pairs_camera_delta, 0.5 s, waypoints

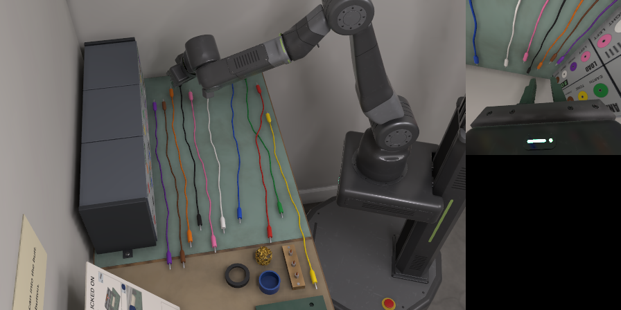R -150 -213 1490, -34 19 92, -79 47 -39, 29. Base. Camera 1130, -1 -64 -77

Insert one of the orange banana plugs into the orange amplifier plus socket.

position x=-44 y=-1 z=+97 rotation rx=-4.0 ry=+18.8 rz=+19.4 grip=-8
